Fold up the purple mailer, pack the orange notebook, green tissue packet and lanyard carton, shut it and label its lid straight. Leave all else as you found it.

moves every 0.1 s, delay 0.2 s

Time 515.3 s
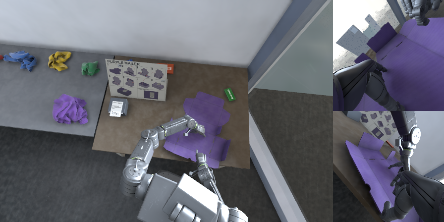C569 R551832290500599513498487599025t508516589i513569591m505537563r492534556l482533550e582786193 L557842335500600501404499530062t513512602i513411604m505463562r492466556l482467550e478768309

R523519486517512498500e459490469 Li503502500
R516514490e469493480 Li503501500
Re481496490
R503504498502502500500
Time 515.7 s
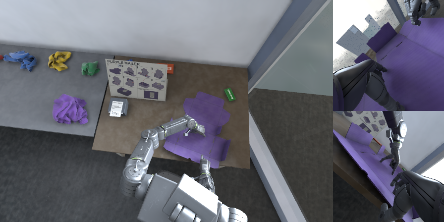C569 R559838285504595529513470595031t512510591i513569591m505537563r492534556l482533550e572782181 L557842334500600501404499529062t513512602i513411604m505463562r492466556l482467550e478767309

hold
Lt501495501i502500500
hold
hold
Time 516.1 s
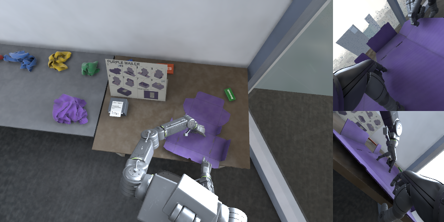C569 R560839284506594534516465592031t512510591i513569591m505537563r492534556l482533550e567781178 L557842334499600501404499529062t513512602i513410604m505463562r492466556l482467550e478767309

hold
Li503500499
hold
R502501502 Li503499499
R505501508
R508501514500499500500 Li503499499
R510501519
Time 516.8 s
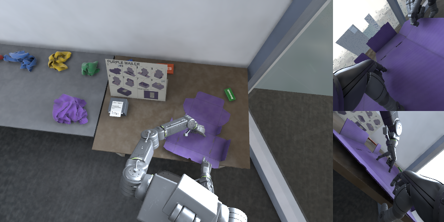C569 R561840284506594534517465592031t512510591i513569591m505537563r492534556l482533550e567781178 L557842334499600501404499529062t513511602i513410603m505463562r492466556l482467550e479767309

R511499521 Li503499499
R510491521 Li503499499
R509482521 Li503499499
R509476522 Li503499499
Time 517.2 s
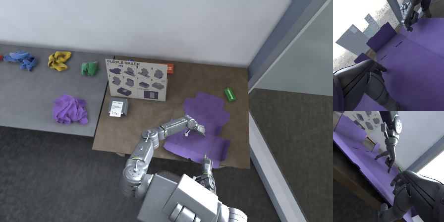C569 R563840289506594534516465592031t512510591i513569591m505537563r492534556l482533550e570783182 L557842334499600501404499529062t513511602i513410603m505463562r492466556l482467550e479767309

R510474524
R511477528e525504523
R512482531e523505528 Li503498499
R514488534e520506531
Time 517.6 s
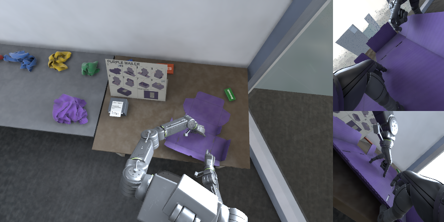C569 R566833295506594534516465592033t513508591i513569591m505537563r492534556l482533550e576784187 L557842334499600501404499529062t512511602i513409603m505463562r492466556l482467550e479767309

R514495536t499503499
R514502536 Li503498499
R514509535 Li503498499
R512515531 Lt502496501i503498499
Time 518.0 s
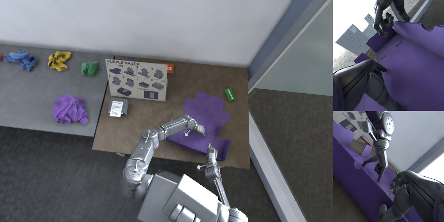C569 R570829305506594534516465593033t513508591i513569591m505537563r492534556l482533550e582786195 L557842334499600501404499529062t512511602i513409603m505463562r492466556l482467550e478767309

R511518526t499503499 Li503498499
R507515518t499503499 Li503498499
R505508511 Li503498499
R505495506 Lt503496501i504498499
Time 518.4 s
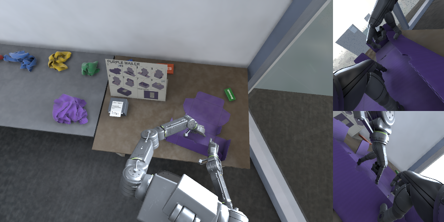C569 R573833313505594534516466593032t513509591i513569591m505537563r492534556l482533550e584788204 L557842334499600502404498529062t512511602i512409603m505463562r492466556l482467550e478767309

R506480501i500501500 Lt504496501i505498499
R508464493 Lt505495501i506498499
R508455481499500500500t498500501i500503503 Lt505495501
R508461464498500500500t500497504i500503504
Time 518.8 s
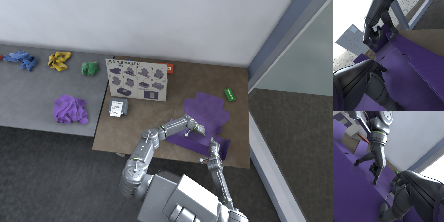C569 R574830314506594534516466593030t513510591i513570591m505537563r492534556l482533550e585787205 L557842334499600502404498529062t512511602i512409603m505463562r492466556l482467550e479767309

R508474449495500501500t500497502i500501501e522481458
R508488438494501501500t500493506i500504505e520476448
R508497432493501502500t500496503i500502502 Lt502495501
R508501428492502501500t500493507i500506508
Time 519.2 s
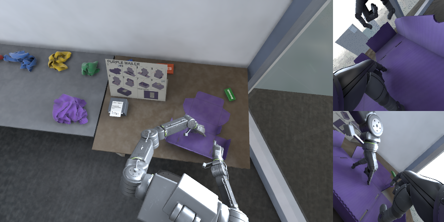C569 R576819303505595531516468593034t512508593i513572594m505537563r492534556l482533550e591784197 L557842335499600501404498529062t513511602i513409603m505463562r492466556l482467550e478767310

R508503427492502501500t500497504i500502503
R508504426492502501500t500495506i500506507
R508504430492501501500t501495505
R505503448494501501500t502496503
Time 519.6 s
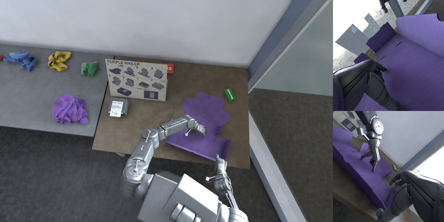C569 R578818284504597525518475595044t512501600i512579602m505537563r492534556l482533550e596774179 L557842335499600501404498529062t513511602i513409603m505463562r492466556l482467550e479767310

Rt500498501
Rt499499500
Rt499499500 Li503499499
R501501499499500500500
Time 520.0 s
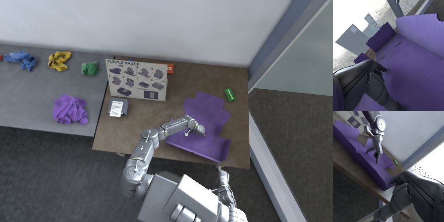C569 R580819265504598518520481596051t513496605i512583606m505537563r492534556l482533550e597763166 L557842335499600502404498529062t513511602i513409603m505463562r492466556l482467550e479767309

hold
Li504499499
hold
hold
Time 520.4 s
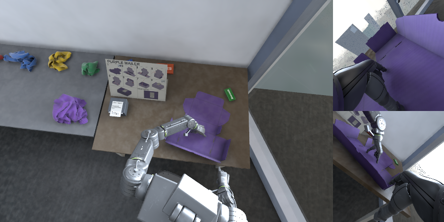C569 R580819264504598518520482596051t512496605i512583606m505537563r492534556l482533550e597762165 L557842335499600501404498529062t513511602i512409603m505463562r492466556l482467550e478767310

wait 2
Lt502495501
hold
R502509503
R504525506 Li504499499
R506541510
R507550512
R508547517 Li505499499
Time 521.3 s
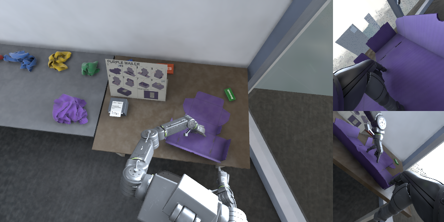C569 R580822265504598517520482596051t513496605i512583606m505537563r492534556l482533550e597763166 L557842335499600501404498529062t513511602i513409603m505463562r492466556l482467550e478767309

R510535523e501520526 Li505500499
R512519529e510516529
R513503533e516511530
R510492535e516509529
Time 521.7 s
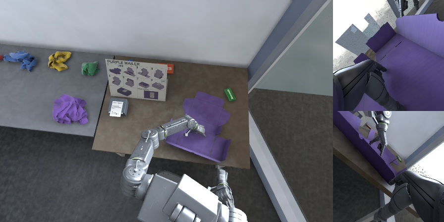C569 R582835268504598518520482596051t513496605i512583606m505537563r492534556l482533550e593770171 L557842335499600501404498529062t513511602i513409603m505463562r492466556l482467550e478767309

R505485537e513510529 Lt501495501
R497483536i500501499e507512529
R490483536e500515528
R481484532i500503498 Li504499499
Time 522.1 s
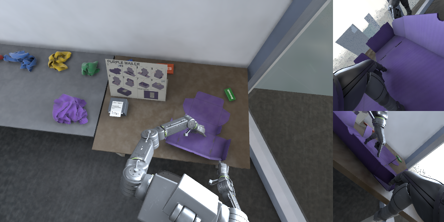C569 R586836279504598517520482596051t513496605i512581606m505537563r492534556l482533550e598773180 L557842335499600501404498529062t513511602i513409603m505463562r492466556l482467550e479767309

R472486527i501505498 Li504499499
R465489519i501506497 Lt500495501i503499499
R459492511i501506497 Li503499499
R456496502i500506496 Li503499499
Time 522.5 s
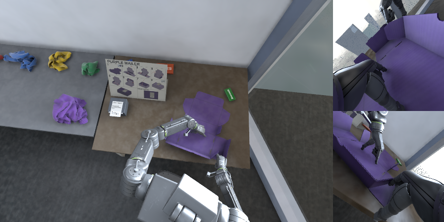C569 R581831289504598517520482596050t512496605i512579607m505537563r492534556l482533550e597778188 L557842335499600501404498529062t513511602i513409603m505463562r492466556l482467550e478767309

R455499494 Li504499499
R458504486 Li504499499
R463508480i501501501 Li504499499
R472509481i501499502 Li504499499
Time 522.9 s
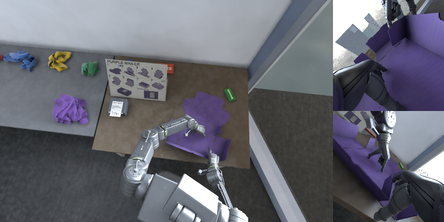C569 R569829291504598517520482596053t513496605i512586603m505537563r492534556l482533550e587783190 L557842335499600501404498529062t513511602i513409603m505463562r492466556l482467550e478767309

R483506487i501497502 Lt500495501i504499499
R494500497i501496502 Li504499499
R504491509i501496502 Li504499499
R514478517i501496502e518501515 Lt500495501i504499499
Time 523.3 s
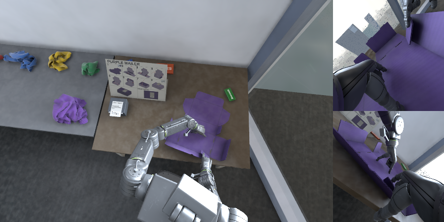C569 R558831286504598518520482596054t513496605i513587604m505537563r492534556l482533550e579784186 L557842334499600501404498529062t513511602i513409603m505463562r492466556l482467550e479767309

R524462521e527500520 Li504499499
R531455520500497500500t500503501i500495501 Li503499499
R534457517500493501500t500513502i499486502m500500498r500500498l500500499 Lt499495501i503499499
R533469513500487501500t501526501i500475501m500500497l500500498 Li503499499
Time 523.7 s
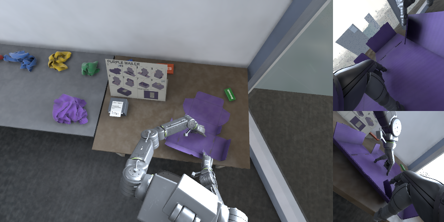C569 R561825289504598518520482596052t513496605i513584606m505537563r492534556l482533550e582784189 L557842334499600501404498529062t513511602i513409603m505463562r492466556l482467550e479767309

R532483511500481501500t502539495i502462495r500500497l501500498 Li504499499
R531495509500477501500t500490497i500510495m500500502r500500501l501500501 Li504499500
R531501508500475501500t499481494i499521494
R530503507500474501500t499486500i499516501m500500501r500500501l500500501
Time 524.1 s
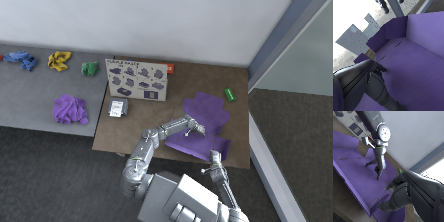C569 R571814293501598518509482598013t513521606i513556607m505537560r492534554l482533548e597780194 L557842334499600501404498529062t513511602i513409603m505463562r492466556l482467550e478767309

R531504507500474501500t500489498i500509498m500500501r500500501
R531504506500473502500t500497495i500500494 Li504500500
R531504507500473502500i500502493 Li504500500
R532504507500474502500t500501494i500499494
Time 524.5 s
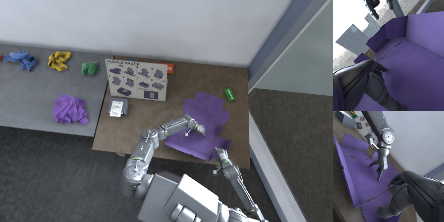C569 R579815295496598517482482597036t513506604i513573604m505537562r492534555l482533550e616768198 L557842334499600501404498529062t513511602i513409603m505463562r492466556l482467550e478767309

R532504507501475501500t500504493i500497494
R533504507501475501500t500505493i500496494 Lt498495501
R533504507501475501500t500505495i500496496
R531503508500474502500t500504497i500495498
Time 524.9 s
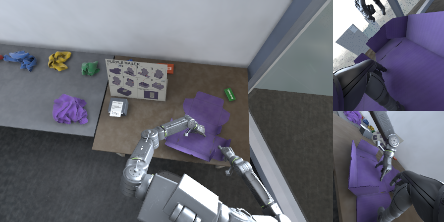C569 R588816297490598515455482587037t513505596i513573596m505537563r492533556l482533550e629754206 L557842334499600501404498529062t513511602i513409603m505463562r492466556l482467550e478767309

R529503508501473502500t500504500i500497500m500500499
R527502509501473502500t500511498i501490497m500500497r500500498l500500499
R527503509501473502500t500503499i500497500m500500499r500501500l500500501
R522502507501477502500t501505499i501495499l500499500
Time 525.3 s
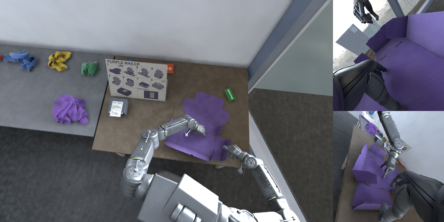C569 R598818299485598511433482572029t513511591i513567591m505537563r492533556l482533550e632751212 L557842334499600501404499529062t513511602i513410603m505463562r492466556l482467550e478767309

R515501505t501511497i501489497m500500499r500500498l500500499 Li504499499
R507501502500492501500t500499500i500500501m500500501r500499500l501500500 Lt497495500
Ri499505502r500500501l500500501
Rl500500501 Lt497494501
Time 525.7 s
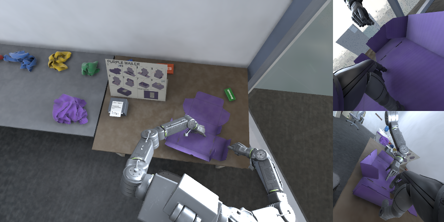C569 R606818301481598508418479553016t514519590i514559590m505537561r492534555l482533549e630754219 L557842334499600501404499529062t513511602i513409603m505463562r492466556l482467550e478767309

hold
hold
hold
Li503499499
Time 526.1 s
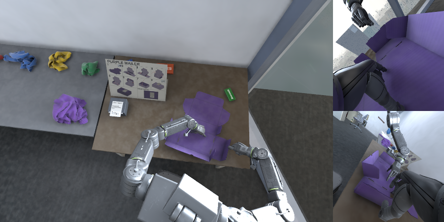C569 R606819301480598508417479551022t513515590i513563592m505537562r492534556l482533550e629754220 L557842334499600501404499529062t513511602i513409603m505463562r492466556l482467550e478767309

Lt496494501i503499499
R500500501 Li503499499
Rt500501501i500498500
R495508503499500497500t500501500
R489517505498500493500t501504499i501495498m500500499r500500499l500500499
R486525506497499491500t500503500i500496500m500500501r499500500l501500500
R487527505497499492500t501504500i501495500m500500501
R491527504i500496501
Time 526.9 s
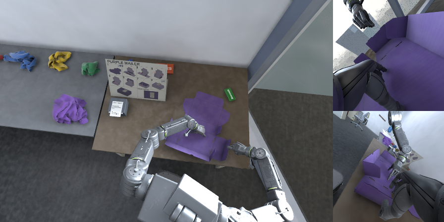C569 R605821301484598506416483551018t514517590i514560591m505537562r492534555l482533550e629755221 L557842334499600501404498529062t513511602i513409603m505463562r492466556l482467550e478767309

R494525503t500503500
R496519502t500503500r501500500 Li504498499
Rt500503500i500499500
Rt500501499i501496498m500500499r500500499
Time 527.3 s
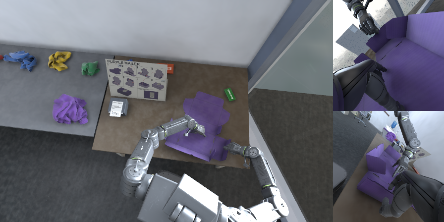C569 R602829302489599504415489551012t514521590i514556592m505537563r491534556l482533550e626758224 L557842334499600501404498529062t513511602i513409603m505463562r492466556l482467550e478767309

R500503500t500505498i501492497m500500498r500500497l500500498
Rt501509496i502489495m500500497
Rt501511496i502489495l500500498
Rt501510497i501491497m500500497r500500498l501500498
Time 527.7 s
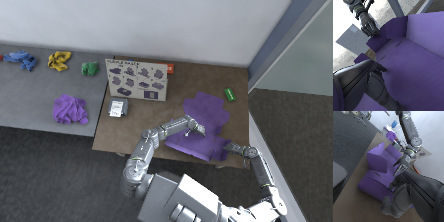C569 R602831303489599504415489551005t514525589i515550590m505536560r492534554l482533549e625759225 L557842334499600501404498529062t513511602i513409603m505463562r492466556l482467550e478767309

Rt501507498r500500498
Rt501507497i501493498m500500497r500500498l500500498
R500501501t502509496i502491496r500500498l500500498 Lt496494500i504499499
R496495502499500498500t502510496m500500498r500500498 Li504499499
